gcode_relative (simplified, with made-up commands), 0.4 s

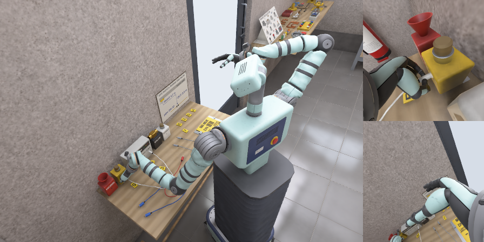R 305 -52 592, 23 95 -23, 95 -27 -16, 81, tips 13 -10 103, 18 89 104, 3 90 105. L 395 595 38, 44 3 -90, 38 -91 16, 0, tips 13 -30 90, 15 -47 92, 5 -37 52. Base. Camera -518 622 1186, 66 -33 -67, -54 -83 -11

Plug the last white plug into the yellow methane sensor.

T1 G91 G1 X2.5 Y-0.3 Z-0.5
T2 G91 G1 X-5.2 Y0.2 Z-1.5 A0.0 B0.0 C0.1 S3.2
T2 M100 (thumb) -4.2 19.3 10.2
T2 M100 (index) -4.2 -20.0 12.2
M100 (base) 0.2 0.0 -0.1
